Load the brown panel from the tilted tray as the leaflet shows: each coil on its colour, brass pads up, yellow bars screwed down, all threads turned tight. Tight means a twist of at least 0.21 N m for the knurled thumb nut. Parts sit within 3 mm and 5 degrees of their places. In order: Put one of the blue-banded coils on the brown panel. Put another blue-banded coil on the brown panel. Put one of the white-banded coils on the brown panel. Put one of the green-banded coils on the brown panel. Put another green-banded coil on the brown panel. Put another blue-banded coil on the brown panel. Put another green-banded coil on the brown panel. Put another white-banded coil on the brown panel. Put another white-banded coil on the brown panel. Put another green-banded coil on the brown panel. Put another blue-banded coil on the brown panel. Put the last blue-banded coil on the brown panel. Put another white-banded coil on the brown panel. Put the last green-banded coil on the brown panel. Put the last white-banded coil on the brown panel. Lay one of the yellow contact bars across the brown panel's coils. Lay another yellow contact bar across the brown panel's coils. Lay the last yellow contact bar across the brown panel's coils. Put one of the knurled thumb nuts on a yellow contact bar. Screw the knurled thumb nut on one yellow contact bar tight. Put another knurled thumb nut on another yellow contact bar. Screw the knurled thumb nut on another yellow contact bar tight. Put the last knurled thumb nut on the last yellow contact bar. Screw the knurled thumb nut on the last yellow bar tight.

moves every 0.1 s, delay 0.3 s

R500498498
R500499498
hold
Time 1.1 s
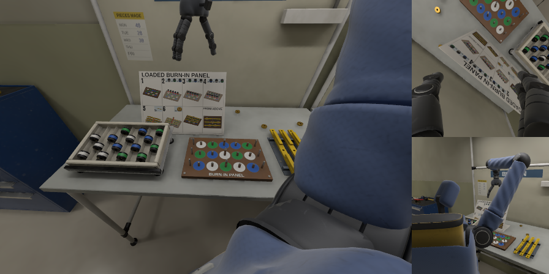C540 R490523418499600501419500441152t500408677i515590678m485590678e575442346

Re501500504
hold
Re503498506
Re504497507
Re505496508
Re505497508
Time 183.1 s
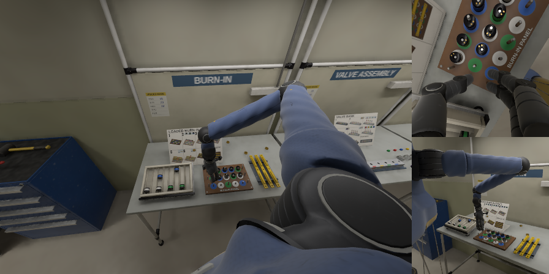C540 R502696385509599512548507412028t500474676i515524679m485524678e587560400

R449493485503501498500e435501510
R450493485503501498500e435501506
R449493485503500498500e435499503
R449493485503501498500
R450493485503501498500e437499496
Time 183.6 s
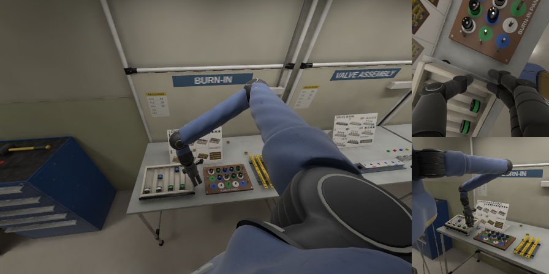C540 R475693377513598517546509412028t500474676i515524679m485524678e550561406

R452493485503501498500e434485493
R455493486503501498500e436481490
R464494489e450483490
R475496492502500499500
R487499495e476485493
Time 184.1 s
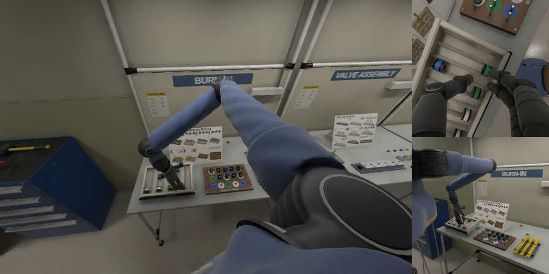C540 R450690370517596522545512412028t500474676i515524679m485524678e513555403

R496502498e487484496
R500501499e492486497
R500501499e497491499
Re498497499
R500500498
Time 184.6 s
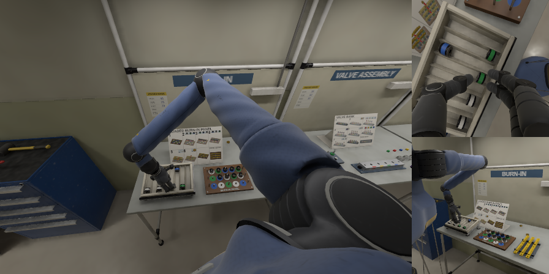C540 R444690369518596524545513412028t500474676i515524679m485524678e501547400

R500500498
hold
hold
hold
R499506500
R498512501
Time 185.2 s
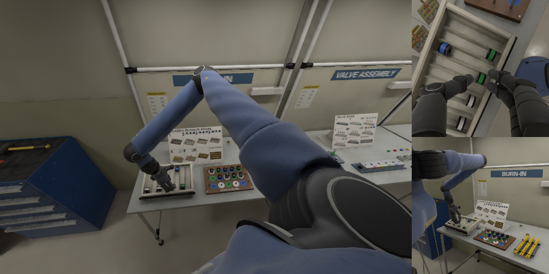C540 R443690369518596523545513412028t500474676i515524679m485524678e500546399

R498514502
R499512502500500501500
R500508502e502507501
R500504502e501502502
R499500505500500500500
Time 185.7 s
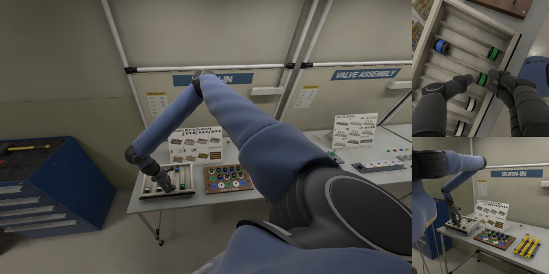C540 R443696370518596523545513412028t500474676i515524679m485524678e499550399

R499498509
R498496513m500500501
R498497513
R499497508
hold
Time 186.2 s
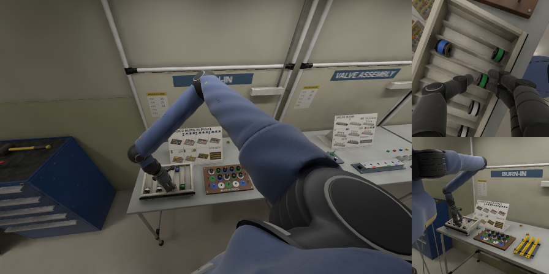C540 R442697375518596523545513412029t500474676i515524679m485525678e501550400

R501498497
R502498494
R501498494
R500498495
hold
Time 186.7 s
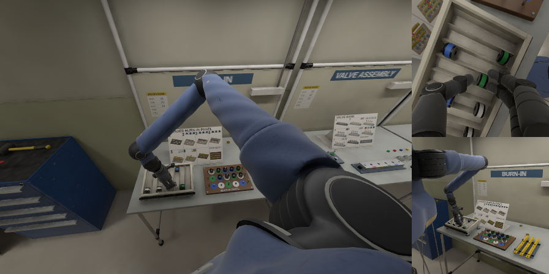C540 R442696376517596523545513412029t500474676i515524679m485525678e502550400

hold
hold
R500504499
R500510499t500503501i500495500m500495500
R501510499t500504501i500494500m500494500
R500506500t500505500i500494500m500494500
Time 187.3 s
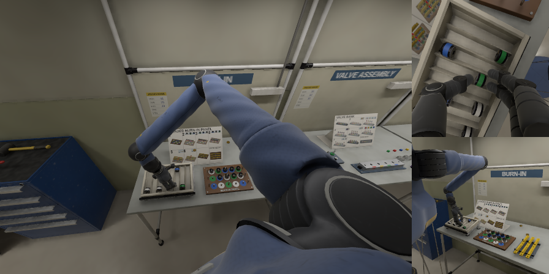C540 R442696375517596523545513412029t500474676i515524679m485525678e501550400

R500502500t500506500i500496500m500495500
Rt500504499i500497499m500497499
Rt500506498i500495498m500495498
Rt500509496i500493497m500492497
Ri500495498
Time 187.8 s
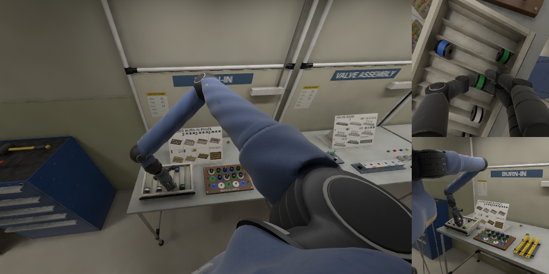C540 R443701375518596523545513412017t500479677i515518679m485519679e501553400

Rt500509497i500496499m500490497
R499497498
R500489497
R502481495499500500500t500507498m500489496
R512476496495501501500t500506498m500490497e526484507
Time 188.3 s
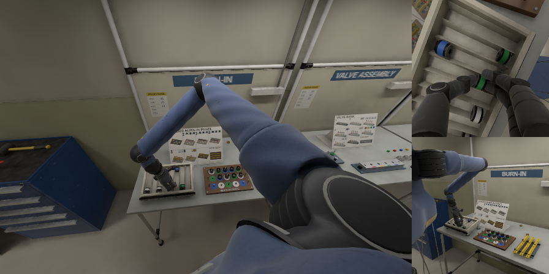C540 R443701375517596523545513412011t500482676i515511676m485520679e501553400

R523476499491503502500t500505498i500501500m500491497e545482511
R534479504488504503500t500504498m500492497e562479513
R541484507485504503500t500503499i500502501e571487511
R544486508483504503500m500491497e580492509
R545488507483504504500t500506498i500500501m500490497
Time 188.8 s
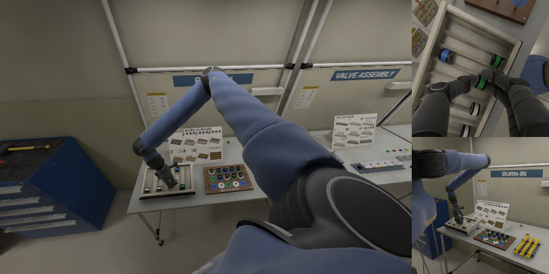C540 R449691375516598514543506410011t500482676i515510676m485520679e518544404

R545487508483504504500i500499500
R546488508482504503500
R546495508482504503500t500506498m500492497
R544507507482505504500t500505499e562525490
R533524506482505504500i500501500e543535493
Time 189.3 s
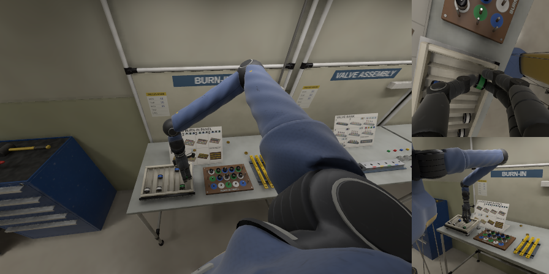C540 R472685379510598484537482409012t500481676i515511677m485519679e559542405

R519538505483504503500t500504499m500493498
R508542503485504503500e499539501
R502537501487504503500t500503499i500502501m500494498e495538501
R501526499491503502500e494526500
R501516498495502502500t500502499m500494498
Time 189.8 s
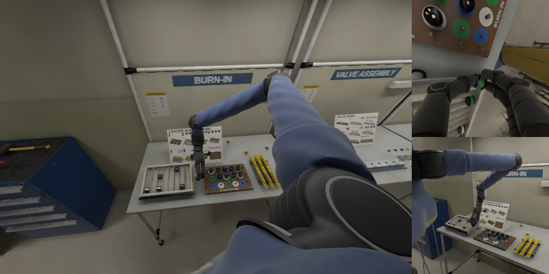C540 R488695382502588453532455417013t500480677i515512677m485519679e575558403

R501508498497501501500i500501500
R501505499m500495498
Rt500503499m500494498
Rt500505499i500499500m500493498
Rt500506498i500498499m500492497
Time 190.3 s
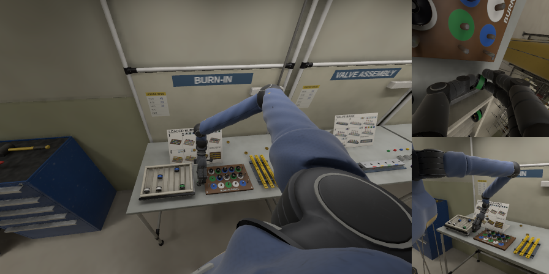C540 R489707382497581441530444423014t500480677i515513677m485519679e573566403

hold
R500499498500500501500t500505498i500500499m500494498
R499505498499500501500i500501500
R498513499498501501500m500493497
R498515499t500506498i500499500m500492497
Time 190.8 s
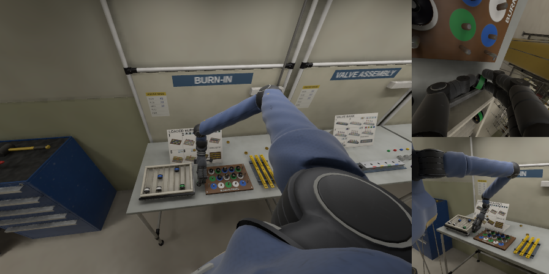C540 R489707382497581441530444423013t500480677i515512676m485519678e574567403

R499511499
R500505499t500502499i500499500m500496499
Rt500499500i500501500m500501500
Rt500497500i500503500m500502500
Rt500496500i500504500m500503500
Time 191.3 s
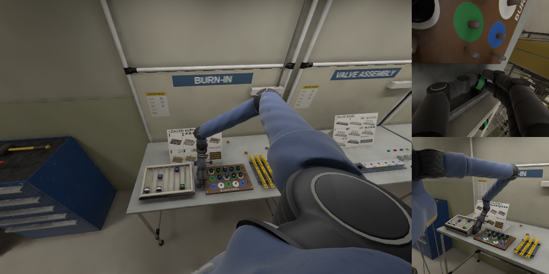C540 R489713382496579439530443424012t500481677i515512676m485519678e571571402

Rt500496500i500504500
Rt500496501
Rt500496501
Rt500494501i500502500
R500498504502500500500t500492502i500506501m500502500
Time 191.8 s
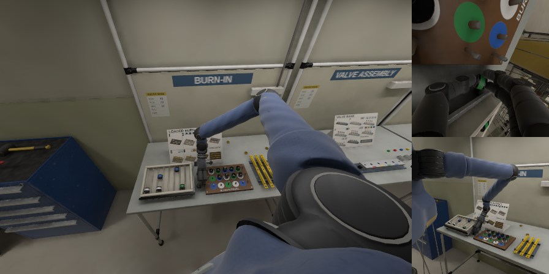C540 R489713382496579439530443423018t500479676i515516676m485523679e571571403

R501496510506500500500m500500499
R500495510512500499500t500488502i500508501m500504499
R499494505517500498500t500491502i500504501m500501500
R497495498519500498500t500487501i500507501m500506500
R496497493520500498500t500494500i500504500m500503500
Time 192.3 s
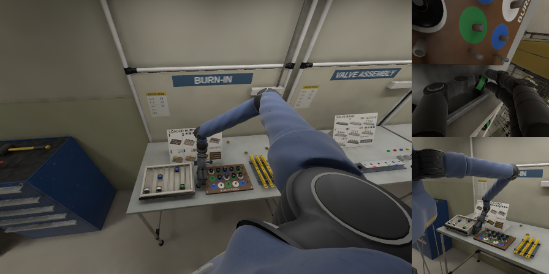C540 R489713385496583444530448420025t500475676i515521677m485524678e574569402

R496499491520499498500i500507500m500506500e502493500
R496501492520499499500t500501499e497495501
R496504492520500499500t500502499
R496505493520500498500
R497504495514500498500t500501500
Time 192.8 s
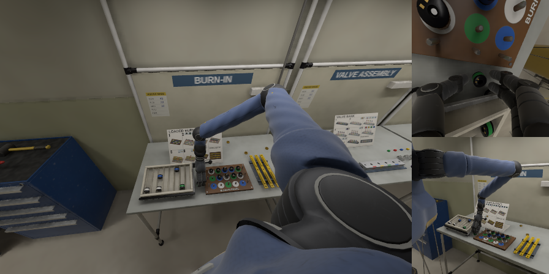C540 R487712385499597476530478407044t500464677i515530678m485530678e576564402

hold
hold
hold
R499500499t500502500i500499500m500498500
R497501500t500510500i500490500m500490500
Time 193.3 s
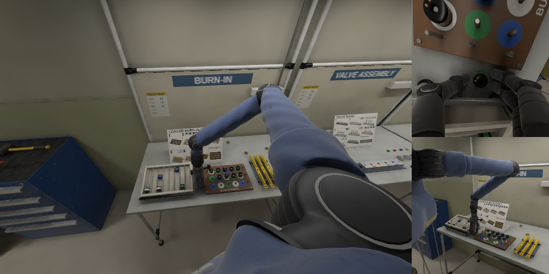C540 R486715384500600499529499404044t500466677i515532678m485532678e573565403

Rt500512500i500488500m500488500
Rt500504500i500497500m500498500
Rt500504499i500497499m500496499
Rt500506497i500496498m500495498
Rt500510497i500493498m500491498
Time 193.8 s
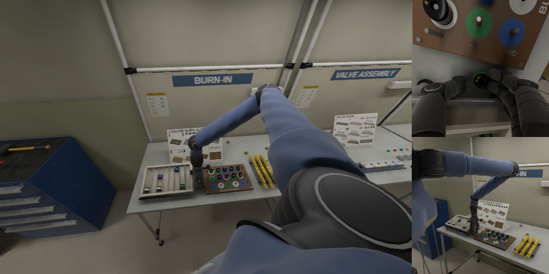C540 R485715384500600499529499404027t500475677i515524678m485524678e572565403

Rm500493498
R499497499i500493499m500493498
R500489499501499500500
R501478499501498500500i500493498
R508468501500495500500
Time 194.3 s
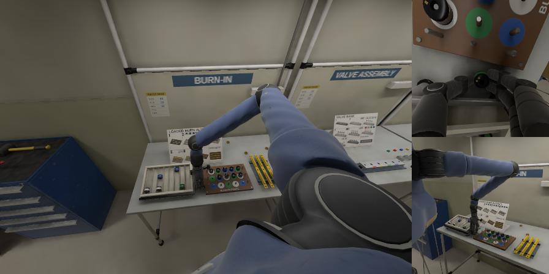C540 R485715384500600499529499404024t500477676i515523677m485523678e572565403

R516462505500493500500e526478494
R528466510500492500500
R537474514499491500500
R544486516499491500500
R543497516500491499500e549507481
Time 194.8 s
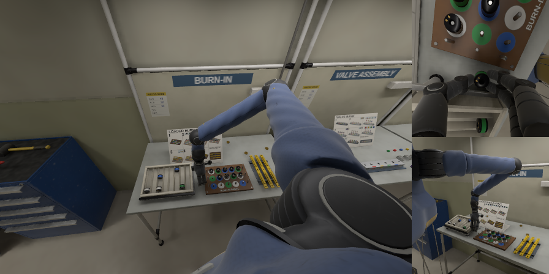C540 R490701386500600500537500407024t500476676i515523678m485523678e584556401

R529508511500493499500
R513514505500496499500
R503512500
R500506499501499500500
R500502498
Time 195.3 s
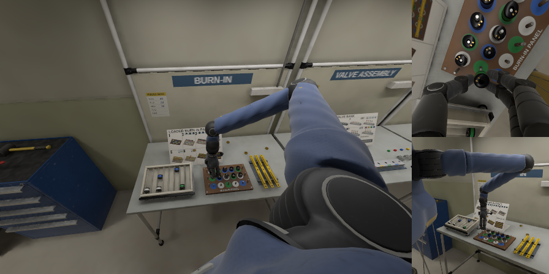C540 R509699394500600499550499414024t500476676i515523678m485523678e601558394

R501501498
hold
R500499499
R499499499
hold
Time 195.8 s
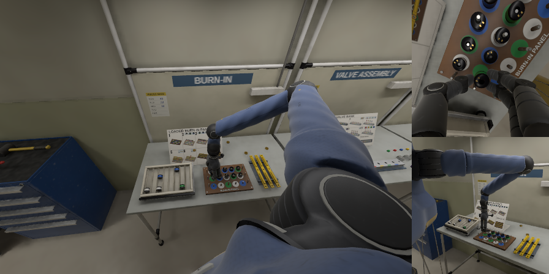C540 R510703394500600500552500414024t500476676i515523678m485523678e602559394

hold
hold
R500502499
R499506499
R499510499
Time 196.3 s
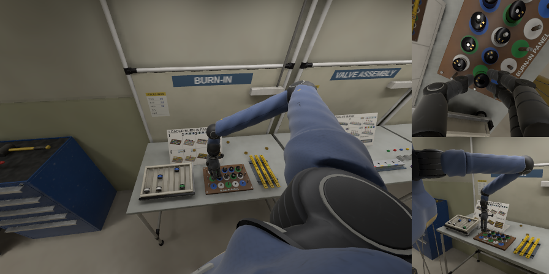C540 R510703394500600500552500414024t500476676i515523678m485523678e602559394

R499512499
R499512499
R500510498
R500506498
R500503498
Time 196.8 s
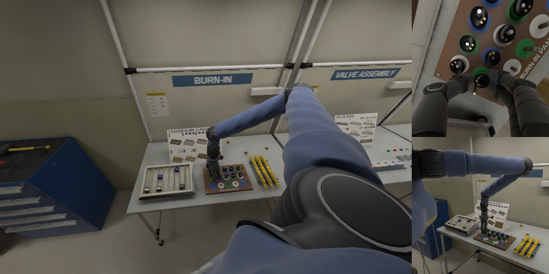C540 R509709394500600500552500414024t500476676i515523678m485523678e599562395

hold
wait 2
Rt500504499i500497499m500496499
R499499499t500499500i500499500m500499500
Rt500499500i500501500m500502500
Rt500498500i500503500m500503500
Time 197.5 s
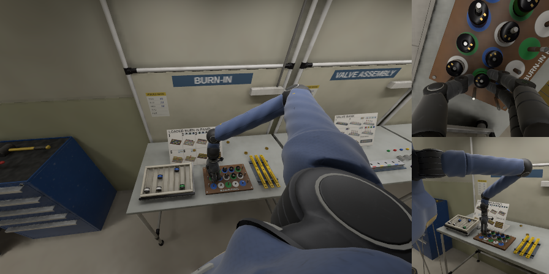C540 R509711394500600500552500414024t500476676i515523678m485523678e599563395

Rt500498500i500504500m500504500
Rt500498500i500503500
hold
Rt500499500
R500493498t500499500
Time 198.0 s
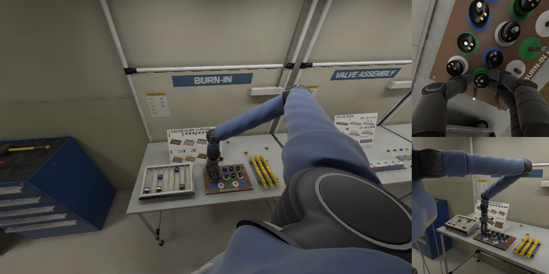C540 R509712394500600500552500414032t500473676i515527678m485527678e599563395

R500483498t500499500e504490499
R496471498501500499500t500499500e502486500
R489461498502501498500e498485502
R478461496503502497500t500502500i500499500m500499500e484486508
R463469495503502497500t500505499i500497499m500496499e462487515
R452479494504501497500t500501500i500499500m500499500
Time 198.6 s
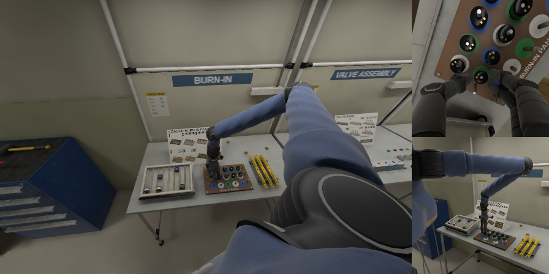C540 R508703394501600501551501414033t500471677i515527678m485527678e599558395

R446487494504501496500t500504499i500496499m500496499
R446492492504501496500t500501500i500500501m500499500
R446493492504501497500t500505499i500497500m500497499
R446493492504501497500t500498501i500500501m500501501e432498510
R446493492504502497500t500498501e431498507
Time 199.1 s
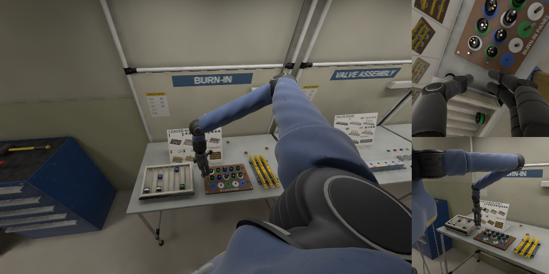C540 R486691392505600508549504413027t500475676i515524677m485524678e571554404

R445494492504502497500e432500503
R446494492504501498500e434499499
R446494492505501498500
R446494492505501498500
R446493493504501497500
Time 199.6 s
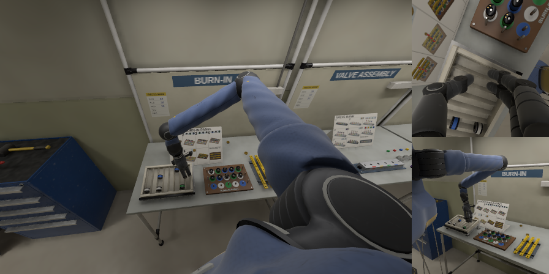C540 R458689388511598514547507412028t500475677i515524678m485525678e535553406

R448494493504501497500
R455495493504501498500e445496485
R466496494503501499500e456486486
R480497496e470482489
R492500498501500500500e485488494
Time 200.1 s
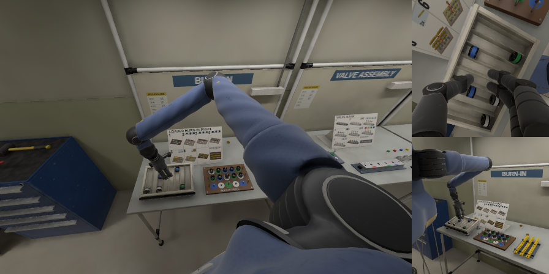C540 R430686385516596521546511412028t500475677i515524678m485525678e502552400

R499501499e493492497
Re493494497
R500501498
hold
hold
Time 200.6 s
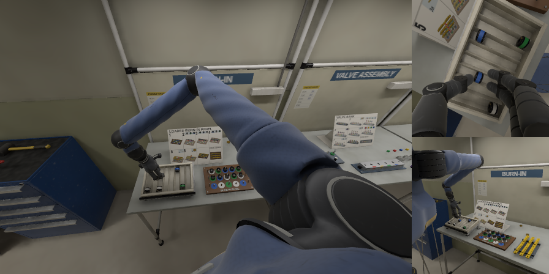C540 R423686385518596523545513412028t500475677i515524678m485525678e492544396

hold
hold
R499509502
R497520504
R498523504e493515498
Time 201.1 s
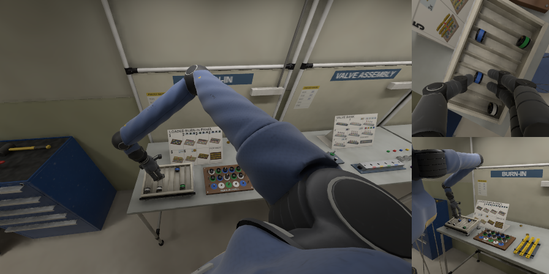C540 R423687384517596523545513412028t500475677i515524678m485525678e492545396

R499517503t500504500i500495500m500495500e495512498
R499511502t500505500i500494500m500494500
R501507500t500505500i500494500m500494500
R500500500t500501499i500499499m500498499
Rt500504499i500497499m500496499
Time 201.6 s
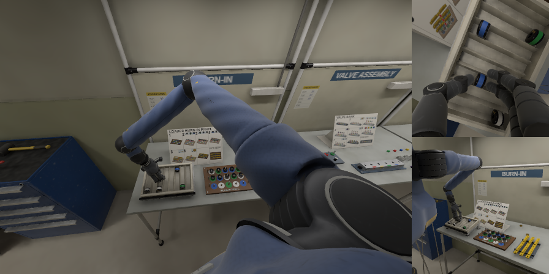C540 R422695387518596523545512412021t500477677i515521678m485522679e490549395

Rt500508497i500495498m500494498
Rt500510497i500493498m500492498
Rm500492497
Ri500496499m500490497
R500498498
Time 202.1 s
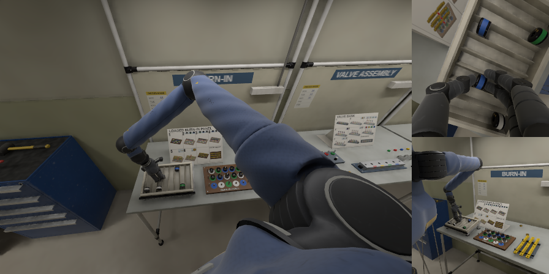C540 R422696387517596523545513412013t500481676i515514677m485520678e490550396

R500490497
R501479495501500500500m500489497
R504467493502500500500
R509460494503501501500
R520460499504501502500e523473506
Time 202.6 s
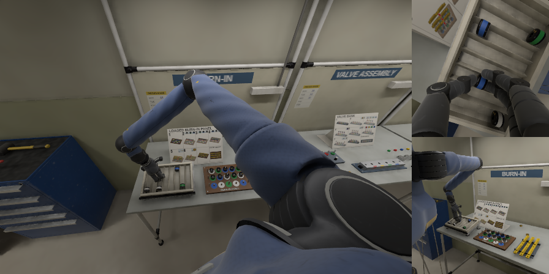C540 R422692386517596523545513412011t500482676i515511676m485520679e491547396

R531465505504501502500e532473508
R540475511504502502500e540481510
R545485516505502502500e545489511
R547492518505502502500e546492510
R547493518505501502500
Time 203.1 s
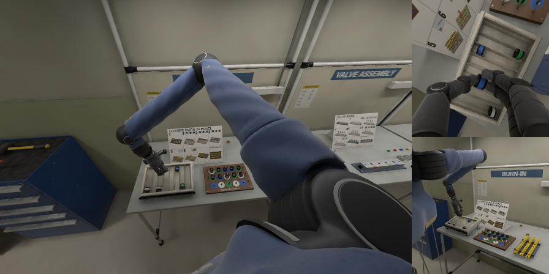C540 R435674388514594530543521412011t500482676i515511676m485520679e505533400

R547493518505501502500t500506498m500489496
R547492518505502502500
R547492518505502502500e554497504
R547494518505501502500e556499502
R546500518505501503500e555504500
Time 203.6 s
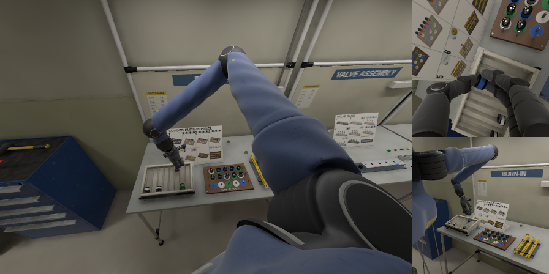C540 R460670399510592538539531413011t500482676i515511676m485520679e532529404

R544510516505502502500e551511500
R532526511505502502500e532521501
R519540507505501502500e514531503
R508548503506501502500e500536504
R502549499506501503500
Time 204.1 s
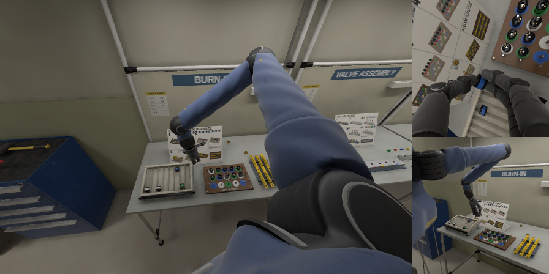C540 R482675409506589545535540415011t500482676i515511676m485520679e556533405

R500545497505501503500e503548503
R500536497504501502500e515552501
R502526497503501502500e516542498
R501516497e515528498
R498509497e513519499
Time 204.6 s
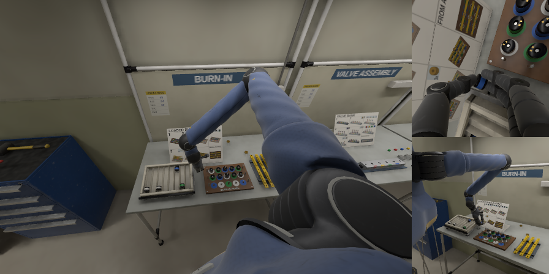C540 R485700410504585552531549418011t500482676i515511676m485520679e556556406

R498503498e512513498
hold
R500499499501500501500
hold
hold
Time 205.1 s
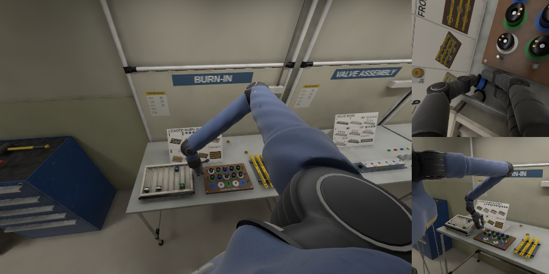C540 R485705410503585553530550419011t500482676i515511676m485520679e560564405

hold
hold
R499498497
hold
R499498498
hold
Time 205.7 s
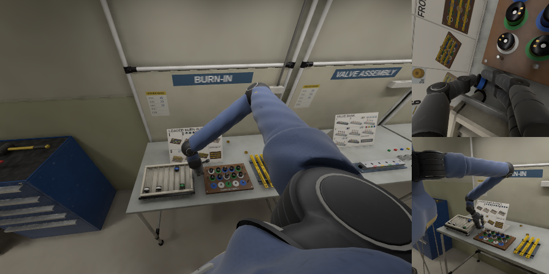C540 R485704410503584554530551419011t500482676i515511676m485520679e560565405

hold
R498507499500500498500e502513500
R497514500e502525496
R499514499500501498500e502521498
R500508499t500504499m500491497
R499503499t500501500m500497499
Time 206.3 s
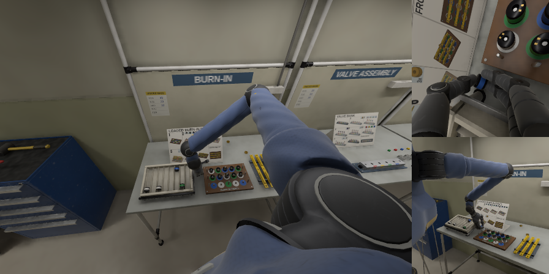C540 R484708410504584554531550419011t500482676i515511676m485520679e560570405

R500500498t500499500i500501500m500501500
Rt500499499i500503500m500503500
Rt500498499i500504500m500504500
Rt500498500
hold
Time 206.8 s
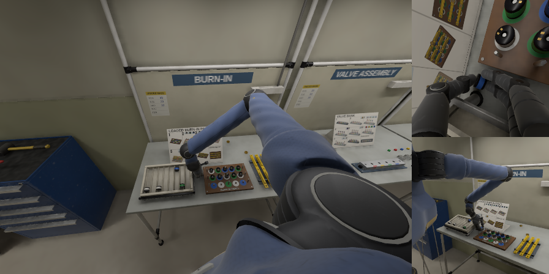C540 R484710410505584554530550419014t500480676i515511676m485521679e559572405

Ri500505501m500499500
R499498497t500497501i500508502m500501500
R498496490i500508502
R497495483499500500500t500495500i500507501m500503499
R496495487492500501500t500495500i500506501m500503500
